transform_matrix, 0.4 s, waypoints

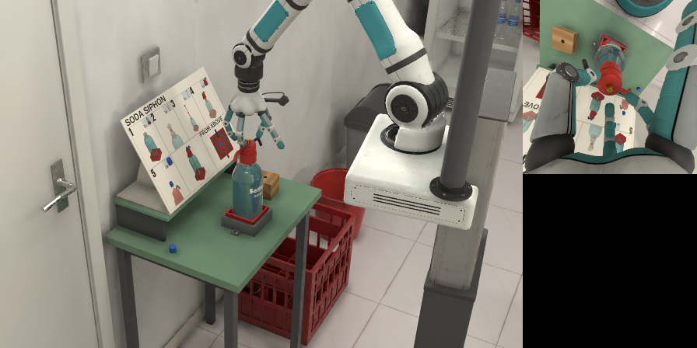R 528 -138 299, 0 0 -100, 61 80 0, 55, tips 0 -36 146, 113 -37 129, 21 29 146, -21 29 147, -112 -36 129. Camera -114 1542 1311, 28 -80 -53, -94 -35 2
matrix: -0.796 0.605 -0.001 0.528 0.605 0.796 0.002 -0.138 0.002 0.001 -1.000 0.299; gripper: 0.055; thumb: 0.000 -0.036 0.146; index: 0.113 -0.037 0.129; middle: 0.021 0.029 0.146; ring: -0.021 0.029 0.147; little: -0.112 -0.036 0.129

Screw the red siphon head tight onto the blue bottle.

matrix: -0.977 -0.211 -0.004 0.528 -0.211 0.977 0.000 -0.138 0.004 0.001 -1.000 0.299; thumb: 0.000 -0.035 0.146; middle: 0.020 0.029 0.146; ring: -0.021 0.028 0.147; little: -0.112 -0.036 0.130
